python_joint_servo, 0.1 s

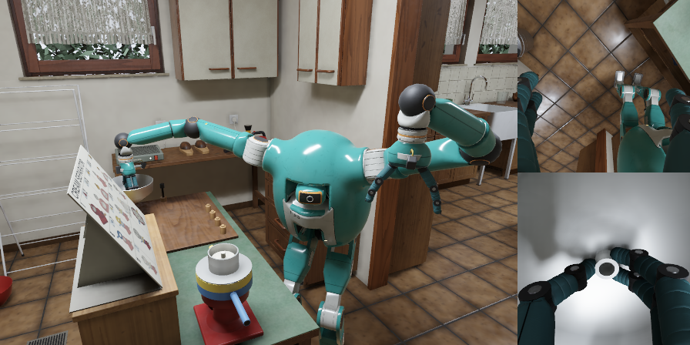R joints 119 121 -118 59 114 -80 -111, 272 -769 123, 1 1 -100, 38 93 1, 12, tips 0 -15 145, 12 15 146, -12 15 146. L joints 132 91 -72 97 -64 115 -43, 440 337 357, 0 -1 -100, 9 -100 1, 126, tips 0 75 145, 12 -74 147, -12 -74 147. Torso joints 401. Base. Camera 1262 377 685, -84 -43 -32, -45 89 -1
right.servo_j([2.075, 2.112, -2.060, 1.028, 1.992, -1.398, -1.933])
right.gripper.move(0.012)
right.move_thumb(0.000, -0.015, 0.145)
right.move_index(0.012, 0.015, 0.146)
right.move_middle(-0.012, 0.015, 0.146)
left.servo_j([2.310, 1.584, -1.262, 1.688, -1.119, 2.002, -0.755])
left.gripper.move(0.126)
left.move_thumb(0.000, 0.075, 0.145)
left.move_index(0.012, -0.074, 0.147)
left.move_middle(-0.012, -0.074, 0.147)
torso.move(0.401)
base.move(0.000, 0.000, 0.000)

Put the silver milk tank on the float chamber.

right.servo_j([2.063, 2.211, -1.844, 1.310, 1.844, -1.496, -1.773])
right.gripper.move(0.001)
right.move_thumb(0.000, 0.002, 0.137)
right.move_index(0.012, 0.001, 0.141)
right.move_middle(-0.012, 0.001, 0.141)
left.servo_j([2.309, 1.585, -1.263, 1.688, -1.120, 2.001, -0.756])
